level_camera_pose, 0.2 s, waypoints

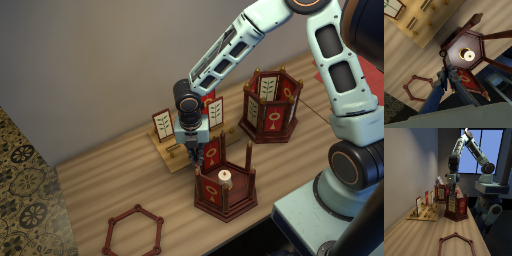R -60 781 552, 0 100 0, 100 0 -3, 5. Base. Camera 984, -7 75 66, 100 10 0
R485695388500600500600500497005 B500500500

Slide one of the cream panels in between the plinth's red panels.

R485697388500600500600500497000
